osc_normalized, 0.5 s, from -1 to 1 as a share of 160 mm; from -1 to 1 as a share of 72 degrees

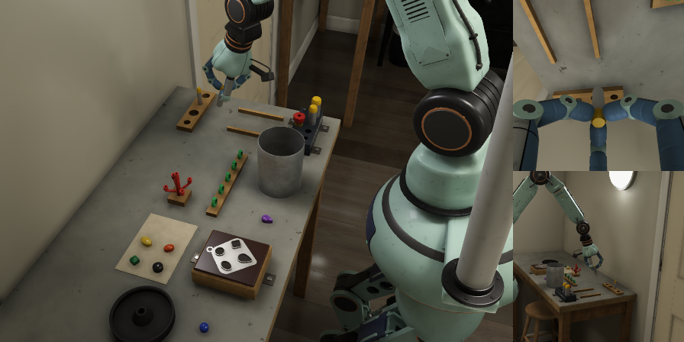R 470 -167 122, 30 -10 -95, 61 78 11, 11, tips 0 -13 132, 12 7 132, -11 6 132. Base. Camera 91 719 783, 22 -68 -69, -95 -32 1

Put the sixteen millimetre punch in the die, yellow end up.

[-0.767, -0.107, 0.000, 0.062, 0.104, -0.172, 1.00, 0.000, 0.000, 0.000, 0.000, 0.000, 0.000, 0.000, 0.000, 0.000, 0.000, 0.000, 0.000]
